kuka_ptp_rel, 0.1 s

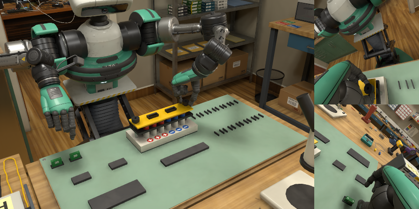R joints 128 87 -104 138 68 -72 55, 449 -256 990, 8 0 -100, 100 1 8, 19, tips 15 23 125, 15 71 125, 6 44 74, -10 40 66, -22 39 59. L joints 114 35 -97 78 136 -104 -105, 474 125 989, 0 -1 -100, 89 45 0, 11, tips 16 -28 124, 15 -63 125, 7 -44 63, -10 -43 56, -22 -42 51. Torso joints 196. Base. Camera 1207 -392 1475, -76 43 -49, 50 87 -3

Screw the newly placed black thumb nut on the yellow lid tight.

R: PTP_REL {A1 0.02, A2 0.05, A3 0.03, A4 0.12, A5 -0.02, A6 -0.06, A7 0.05}
R: GRIP(19.0)
L: PTP_REL {A1 -0.04, A2 -0.14, A3 0.08, A4 0.17, A5 -0.43, A6 -0.40, A7 -0.51}
L: GRIP(0.0)
L: SET_middle({middle_x 0.0, middle_y 0.0, middle_z 1.1})
